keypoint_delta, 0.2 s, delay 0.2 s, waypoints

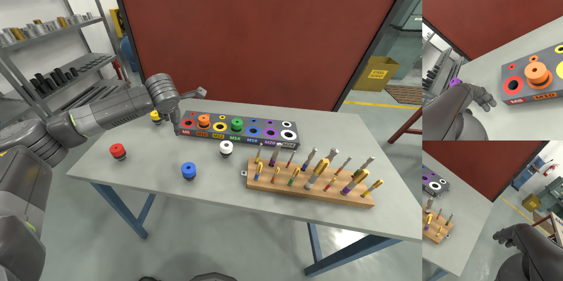R 567 179 103, 0 100 0, 24 0 97, 96, tips 15 -12 123, 21 106 124, 4 106 125, -13 107 122, -28 104 102. L -136 414 502, -1 100 0, 25 0 -97, 62, tips 15 -8 125, 23 -85 126, 6 -85 126, -10 -41 66, -21 -39 59. Base. Head 14 42. Camera 533, -1 70 71, 100 1 0

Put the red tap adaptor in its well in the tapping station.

R500500500499499499499500499 L348502457533499508470501488t500500500i501500500m500500500r500500499l500500499 B500500500
